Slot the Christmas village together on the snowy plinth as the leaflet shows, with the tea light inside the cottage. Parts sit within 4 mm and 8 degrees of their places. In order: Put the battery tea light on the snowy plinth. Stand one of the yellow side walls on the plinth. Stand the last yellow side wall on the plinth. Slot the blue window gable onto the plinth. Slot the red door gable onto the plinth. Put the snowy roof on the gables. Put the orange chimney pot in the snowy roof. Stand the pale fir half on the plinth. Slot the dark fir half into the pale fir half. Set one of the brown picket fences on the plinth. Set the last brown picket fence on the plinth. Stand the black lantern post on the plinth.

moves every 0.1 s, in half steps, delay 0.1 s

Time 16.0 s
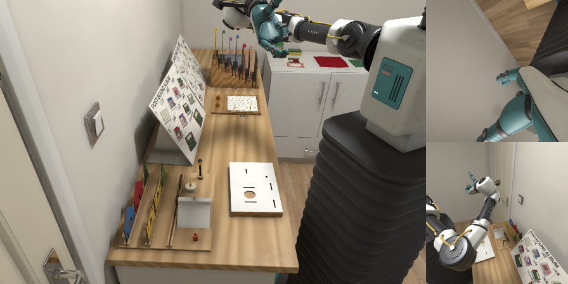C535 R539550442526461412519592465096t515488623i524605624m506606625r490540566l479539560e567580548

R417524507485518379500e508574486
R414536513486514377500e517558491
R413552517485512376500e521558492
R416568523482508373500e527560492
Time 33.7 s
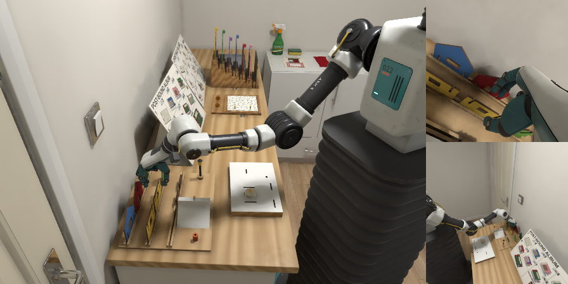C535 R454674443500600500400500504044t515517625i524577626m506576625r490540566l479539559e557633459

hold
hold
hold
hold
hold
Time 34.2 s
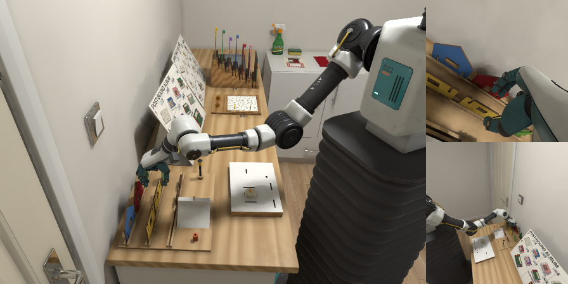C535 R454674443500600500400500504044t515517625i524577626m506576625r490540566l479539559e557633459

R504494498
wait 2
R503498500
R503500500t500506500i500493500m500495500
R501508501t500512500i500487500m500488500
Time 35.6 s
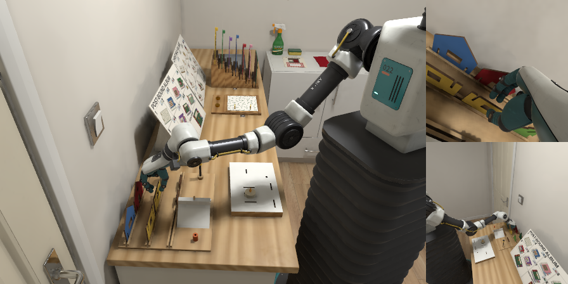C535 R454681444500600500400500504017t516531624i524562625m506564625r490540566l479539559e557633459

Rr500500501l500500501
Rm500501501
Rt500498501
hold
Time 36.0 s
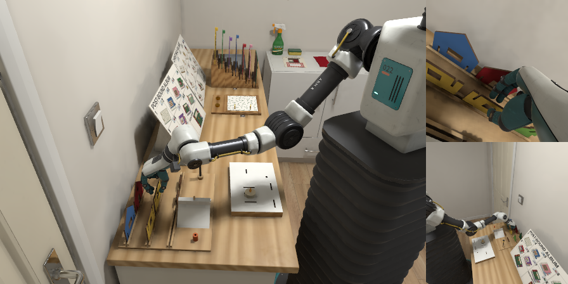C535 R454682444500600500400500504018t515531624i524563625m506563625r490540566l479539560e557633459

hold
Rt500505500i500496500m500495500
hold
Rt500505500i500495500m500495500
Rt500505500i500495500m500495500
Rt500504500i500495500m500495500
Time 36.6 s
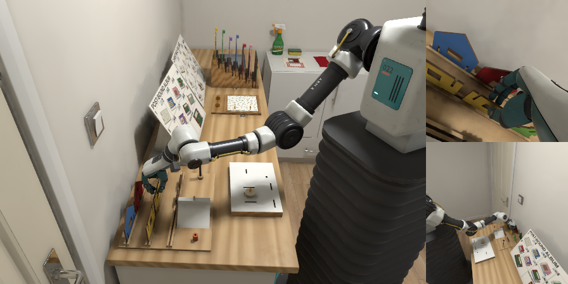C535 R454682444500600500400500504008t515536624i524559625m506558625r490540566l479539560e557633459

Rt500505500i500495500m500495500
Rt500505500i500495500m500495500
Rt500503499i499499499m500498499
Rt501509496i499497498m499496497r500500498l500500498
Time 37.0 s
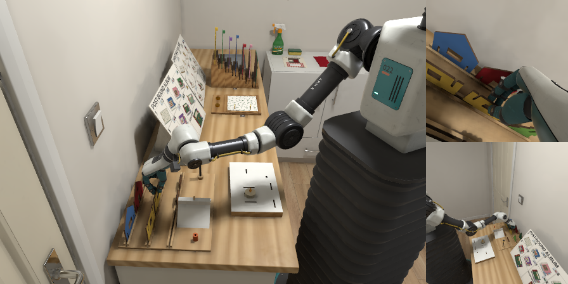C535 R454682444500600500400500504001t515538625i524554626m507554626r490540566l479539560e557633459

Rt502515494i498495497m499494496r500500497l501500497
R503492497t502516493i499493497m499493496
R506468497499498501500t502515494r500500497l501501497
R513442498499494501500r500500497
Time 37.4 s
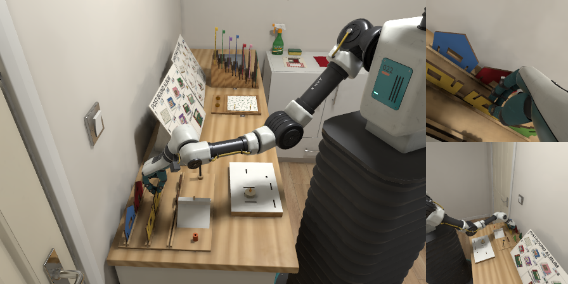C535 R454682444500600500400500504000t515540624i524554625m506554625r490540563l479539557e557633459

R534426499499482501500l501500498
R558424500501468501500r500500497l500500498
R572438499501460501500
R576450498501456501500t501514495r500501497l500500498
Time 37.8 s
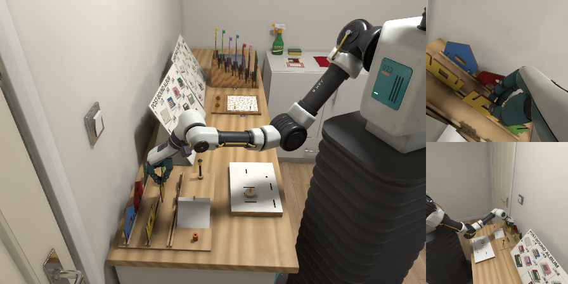C535 R461669443499600500400499490000t515540624i524554625m506554625r490540560l479540554e562637461

R576466498500456500500
R576472498500456500500r500501498l500501498
R576478498499458499500
R576480498499456499500
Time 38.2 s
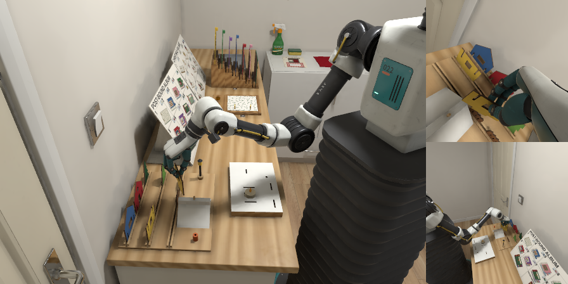C535 R476663443498600500407498463000t515540624i524554625m506554625r490541557l479540552e570643468

R576484498500456500500r500501499l500501499
R576488498499456501500
R576492498499456501500
R576494498499456499500r499501499l500501500
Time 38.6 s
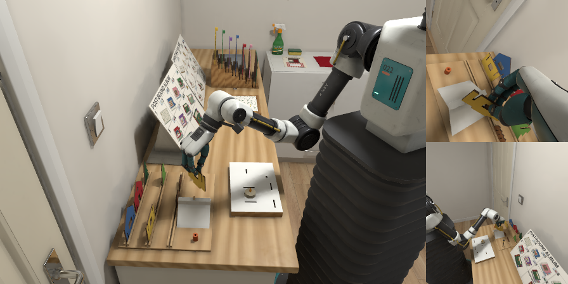C535 R490660443497600498422496438000t515540624i524554625m506554625r490542556l478541551e577647475

R576496498499456499500
R575498496499458499500
R575502496499458499500
R575504496499456499500
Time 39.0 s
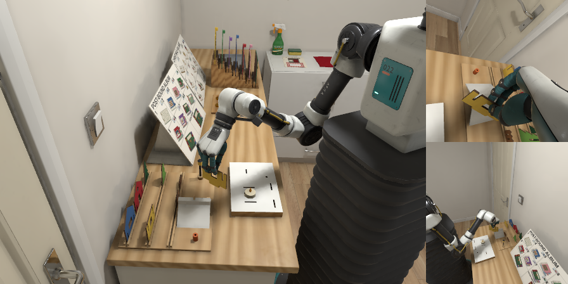C535 R504660443497600497442496419000t515540624i524554625m506554625r490542556l478542551e584649485

R575510496499456499500
R576514498497456500500
R575518496497458500500
R575524496499458499500
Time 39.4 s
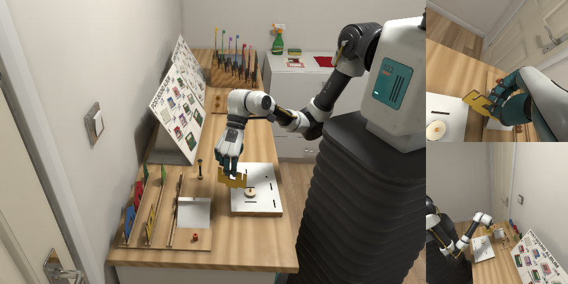C535 R518662442498600496468495405000t515540624i524554625m506554625r490542556l478542551e590649493

R572538496499458499500
R566552496499460499500
R547560497500472500500
R527558498500484500500
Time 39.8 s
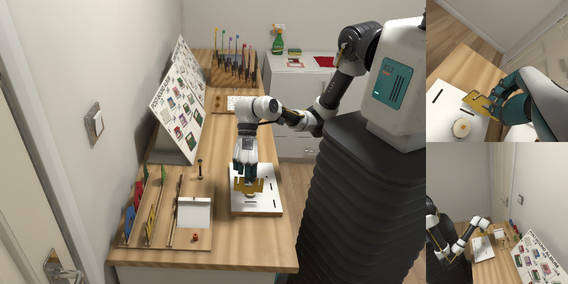C535 R532670442499600494494494400000t515540624i524554625m506554625r490542556l478542551e598649498

R510538495
R503516497
hold
hold
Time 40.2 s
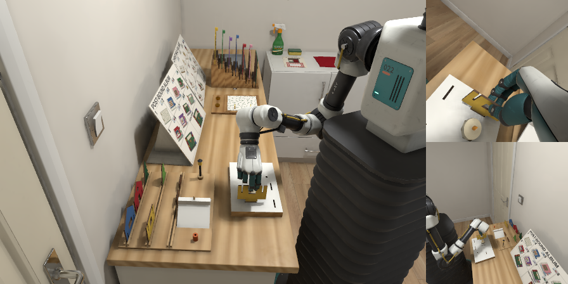C535 R534677442499600495498495400000t515540624i524554625m506554625r490542556l478542551e603650496

hold
hold
hold
R500498497
R497498497
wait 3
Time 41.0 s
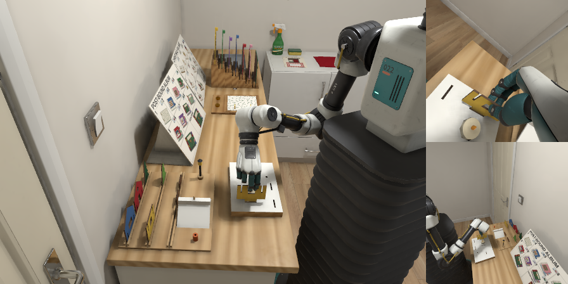C535 R533677442499600494498494400000t515540624i524554625m506554625r490542556l478542551e602650496

hold
R499502499501500496500
R497504497503500491500
R496504499
R497502497
R500502497
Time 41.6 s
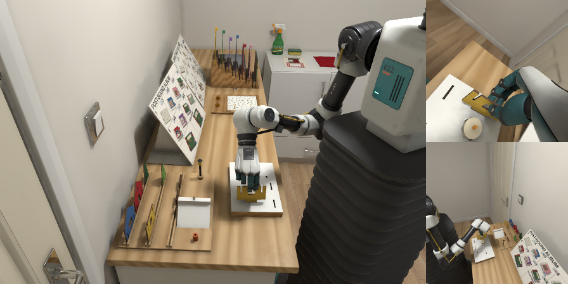C535 R533678442503600495498495400000t515540624i524554625m506554625r490542556l478542551e600650495

R500502497
hold
R501500499
R501500499
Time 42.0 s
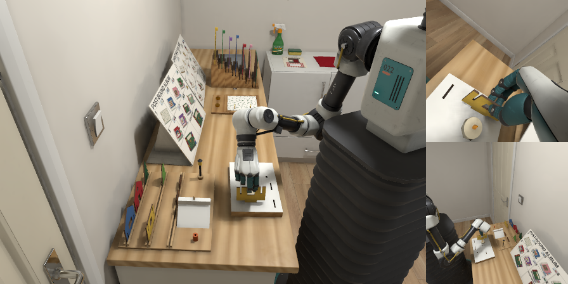C535 R533679442503600495498496400000t515540624i524554625m506554625r490542556l478542551e600650495

R501502499
R501504499
R503504497500500503500
R503504497
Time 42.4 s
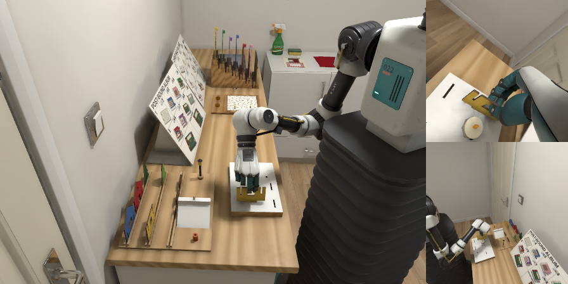C535 R533679442503600495498496400000t515540624i524554625m506554625r490542556l478542551e601650495

R503504497500500506500
R503506497
R504506498500500506500
hold
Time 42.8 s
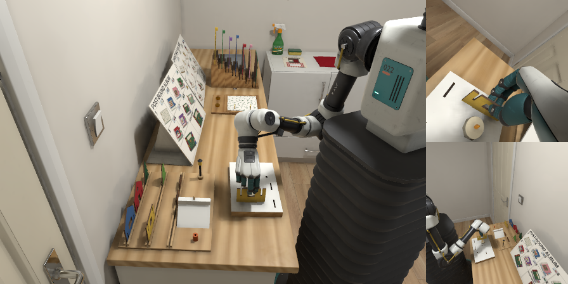C535 R533681442500600495498495400000t515540624i524554625m506554625r490542556l478542551e603650495

R500498497500500500500
hold
hold
hold
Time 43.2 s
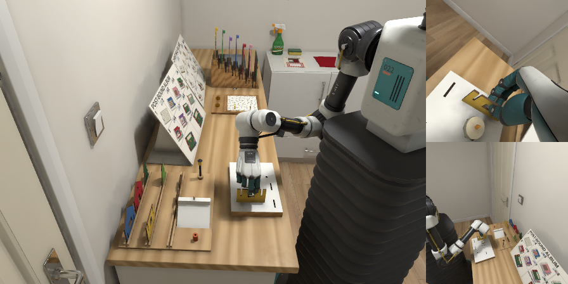C535 R533681442499600495498495400000t515540624i524554625m506554625r490542556l478542551e603651494

Ri498493497m500493496r500501500
hold
Rt501513496i498493498m500493497
R501498499t500506498i499497499m499497499
Rt500499500i500501500m499500500r500499500
Rt500497500i500503500m500503500
Rt500496500i501505500m500505500
Rt500494500i500507500m500508500r500499502l500499501
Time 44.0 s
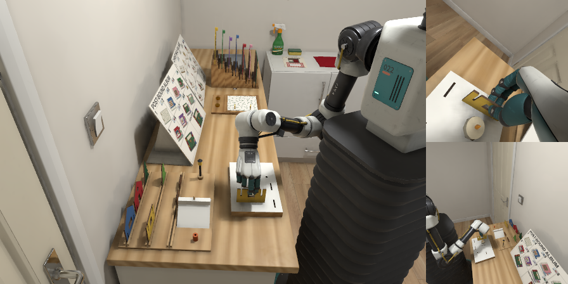C535 R533681442500600495498495400003t515537624i524555625m506555625r490542556l478542551e603650495

Rm500506500r500499504l501498505
Rl500499503
R500496497r500499506l501498505
R498480496l500500503
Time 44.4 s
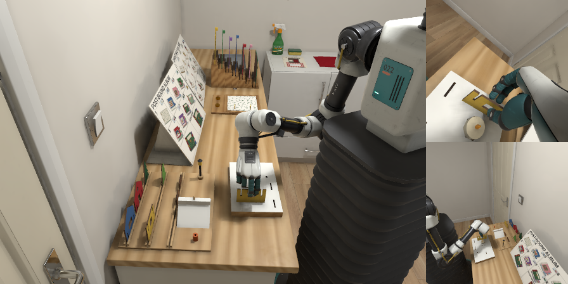C535 R533681442500600495498495400015t514532624i524562625m506562625r490541560l478540554e603650495

R496456496500502500500r500499505
R476448491500514500500r500500502l500500502
R453458483501528499500r500500502
R436472475501536499500
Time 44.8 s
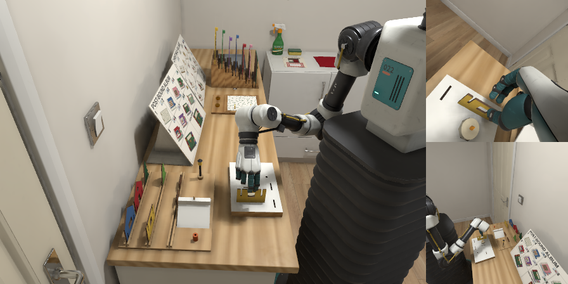C535 R532675442499600495495495400016t515532624i524562625m506562625r490540565l478540558e601650495

R430482473503540500500
R430488473501540501500l501500501
R431492474501540501500
R431494474501540501500
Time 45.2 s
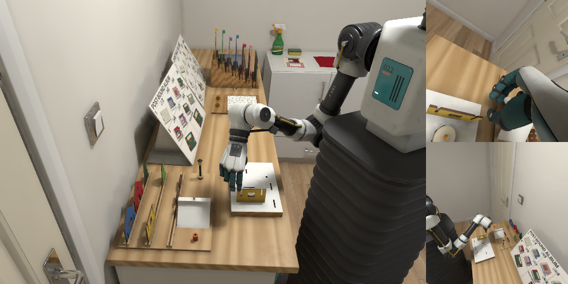C535 R519671437499600496470496405016t515532624i524562625m506562625r490540566l478540559e595651484

R433496475503540500500
R431498474503540500500
R431498474501540501500
R431498474501542501500
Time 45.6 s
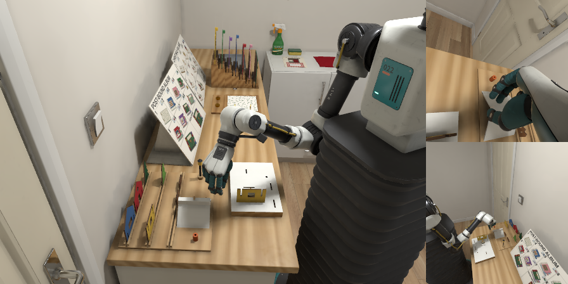C535 R506671433499600497446497416016t515532624i524562625m506562625r490540566l479540559e589650472

R433498475501542501500
R431500474501540501500
R430500475501540501500
R431500477501540501500
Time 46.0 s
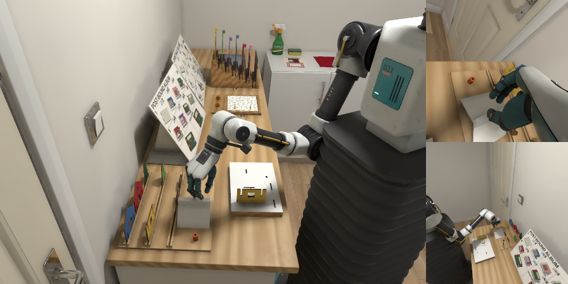C535 R492671428499600498426498433016t515532624i524562625m506562625r490540566l479540559e583647461

R433500475501540501500
R433502475501540501500
R431502474500540500500
R431500474500542500500
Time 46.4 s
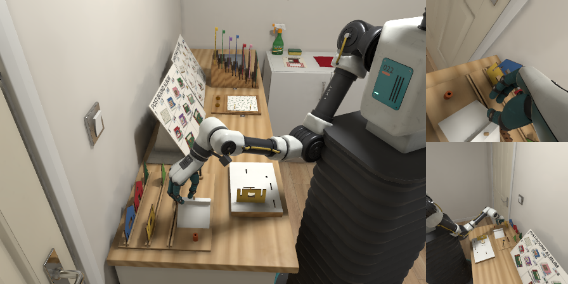C535 R478672423499600499411499455016t515532624i524562625m506562625r490540566l479540559e575642453

R433500475500542500500
R433502475501540501500
R433502475503540500500
R436502478503538500500
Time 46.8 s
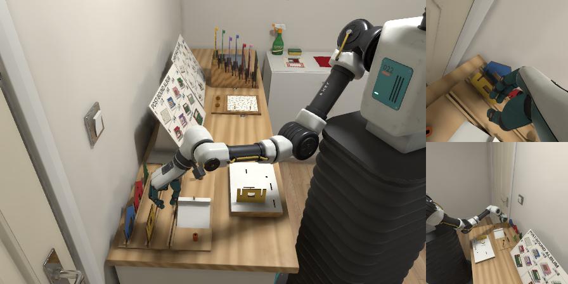C535 R465673419500600499402499481016t515532624i524562625m506562625r490540566l479540559e565634446

R441502481500536500500
R460502487499524501500
R481498494500512503500
hold
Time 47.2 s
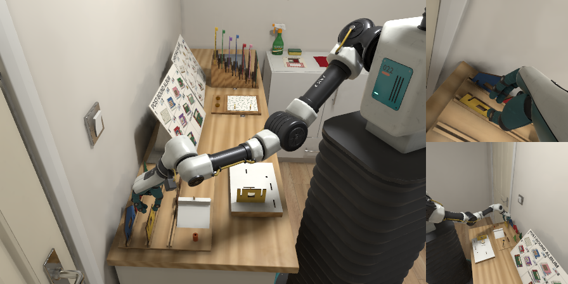C535 R453674415500600499400500503016t515532624i524562625m506562625r490540566l479540559e553622441

hold
R504496498500500500500
hold
hold
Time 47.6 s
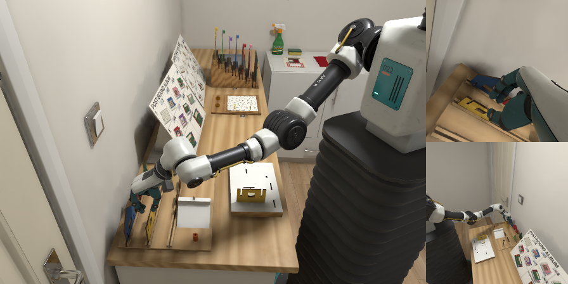C535 R453674415499600500400499504016t515532624i524562625m506562625r490540566l479540559e553621441

hold
R503496500
R506496503
R506496503
hold
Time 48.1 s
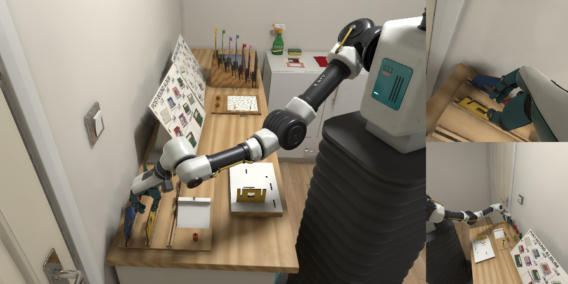C535 R453674415500600500400500504016t515532624i524562625m506562625r490540566l479540559e553621441

hold
R503508500t500499500i500501500m500501500
R503516500
R503520500
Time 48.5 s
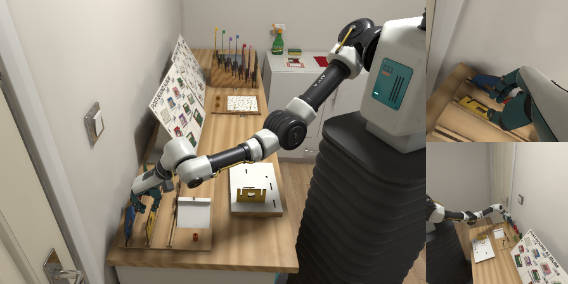C535 R453675415500600500400500504017t515531624i524562625m506563625r490540566l479540559e553622441

R501516499
R501516499
R503520500
R503520500
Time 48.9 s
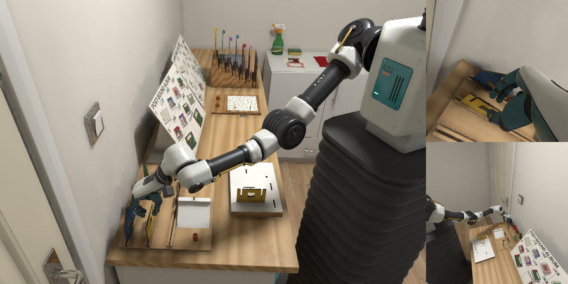C535 R453679415500600500400500504018t515531624i524563625m506563625r490540566l479540559e553621441

R503514500
R501506499
hold
hold
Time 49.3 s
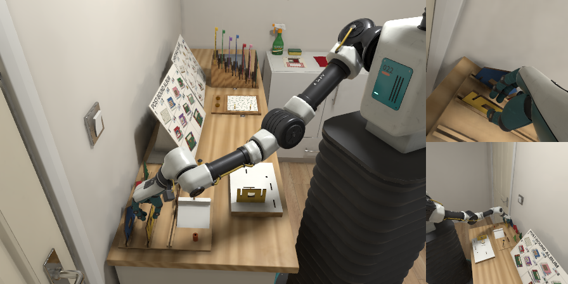C535 R453682415500600500400500504018t515531624i524563625m506563625r490540566l479540559e552621441

hold
Rt500505500i500496500m500495500
hold
Rm500495500
Rt500504500i500496500m500495500
Rt500504500i500496500m500495500
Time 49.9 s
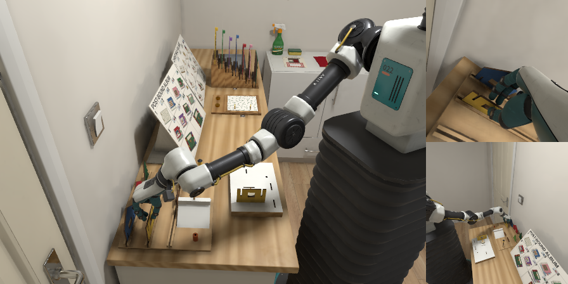C535 R453682415500600500400500504009t515535624i524559625m506559625r490540566l479540559e552621441

Rt500504500m500495500
Rt500504500i500496500m500495500
Rt500499500i500496501m500499500
Ri500496500m500500499
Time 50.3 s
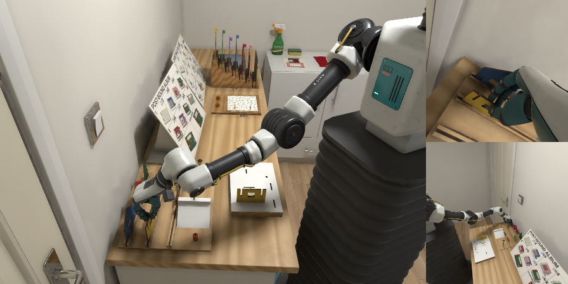C535 R453682415500600500400500504002t515538625i524555625m506554626r490540566l479540559e552621441

Rt501505498i499499499m500497498
Rt501513496i499498498m499494497r500500498l500500499
Rt502519494i498496498m499492497r500500497l500500497
R504482501t502518494i498493497m499491496
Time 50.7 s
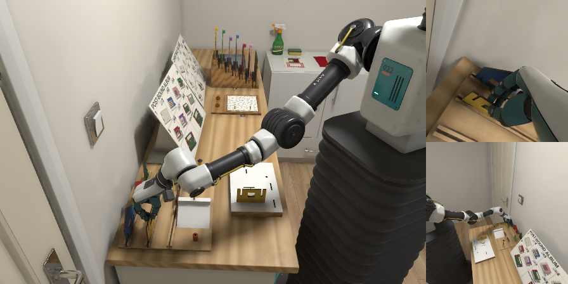C535 R453682415500600500400500504001t515538624i524554625m507553625r490540566l479540559e552621441

R506458503r500500497
R513438509500494500500m499490495r500500497l501501498
R526436525500484500500l501501498
R539440537500476500500r500500497l501501498
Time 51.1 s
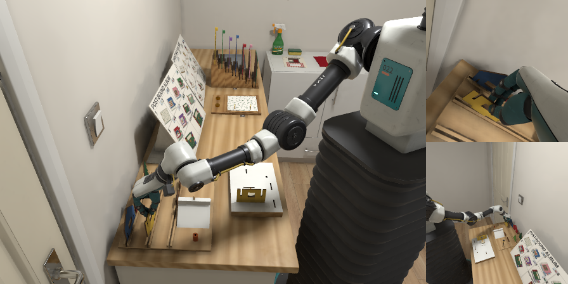C535 R453676416499600500400499503000t515540624i523554625m506553625r490540562l479540556e554623442

R548448548500470500500l500500498
R554454553500464500500t501516494r500501497l500500498
R560466559501460501500
R563470559501458501500r500501498l500501498
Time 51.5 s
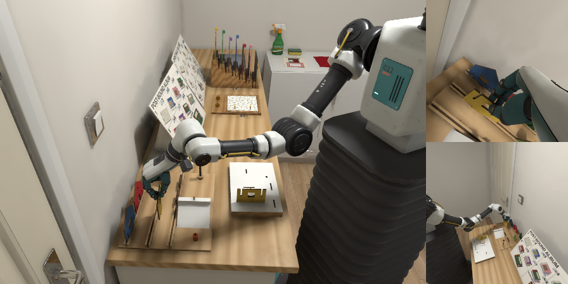C535 R462666424499600499401499485000t515540624i523554625m505553625r490540559l479541553e562633449

R563476556500460500500
R564478555499460499500
R565484550499460499500r500501499
R567486549500458500500
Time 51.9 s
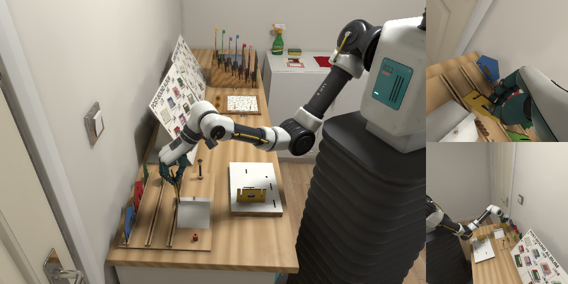C535 R473662435498600499409498459000t515540624i523554625m505553625r490541557l478542552e568641462

R569488546500458500500
R571490544500460500500r499501499l500500499
R572494540499460499500
R572496537499460499500
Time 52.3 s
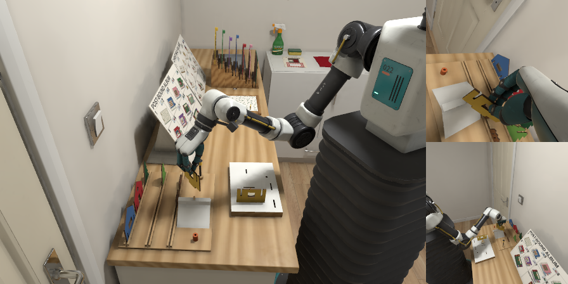C535 R486660444497600499423497436000t515540624i523554625m505553625r490542556l478542551e574646478

R575498534499460499500
R577500531497460500500
R577504529497460500500
R579506524499460499500t500515494r500501500
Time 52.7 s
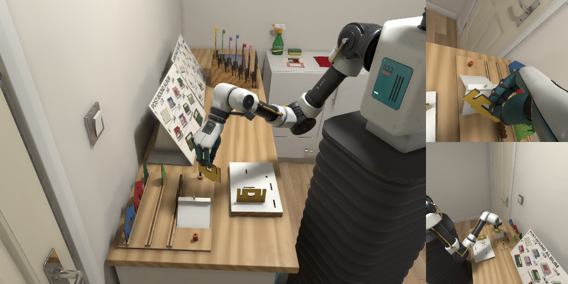C535 R500660451497600498442497418000t515540624i523554625m505553625r490543556l478542551e581645499

R579510522499460499500
R580512517499460499500
R581518519497460497500
R581524516497460497500
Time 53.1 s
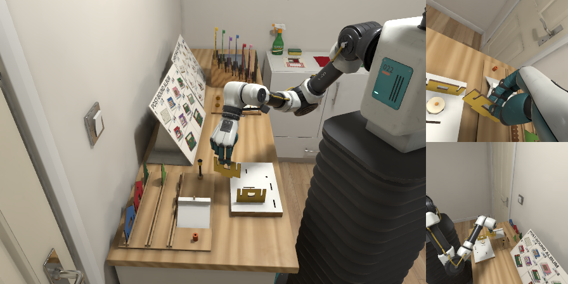C535 R515662456498600497466496406000t514540624i523554625m505553625r490543556l478542551e587637520

R578538516499462499500
R573550513499466499500
R553558508499474499500
R528556502
